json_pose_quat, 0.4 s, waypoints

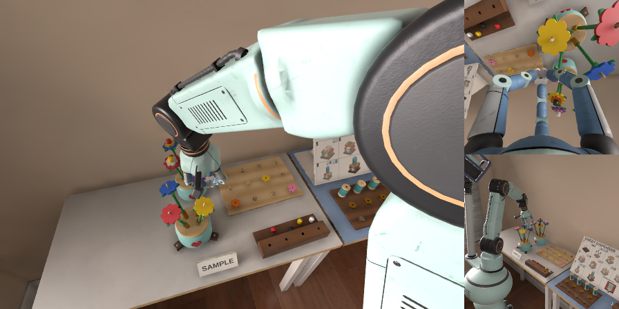R 411 147 1071, 15 -14 -98, 70 72 0, 20, tips 0 -17 146, 16 9 146, -16 10 146. Base. Head -16 46. Camera 50 187 1533, 67 -19 -72, -28 -96 0
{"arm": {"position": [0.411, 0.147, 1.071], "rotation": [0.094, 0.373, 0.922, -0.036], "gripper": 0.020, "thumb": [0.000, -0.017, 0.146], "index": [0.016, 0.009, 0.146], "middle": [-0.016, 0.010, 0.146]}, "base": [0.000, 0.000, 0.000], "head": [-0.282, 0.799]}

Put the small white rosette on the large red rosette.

{"arm": {"position": [0.360, 0.263, 1.099], "rotation": [0.126, 0.416, 0.900, -0.043], "gripper": 0.005, "thumb": [0.000, -0.007, 0.142], "index": [0.002, 0.001, 0.140], "middle": [-0.004, 0.002, 0.139]}, "head": [-0.282, 0.797]}
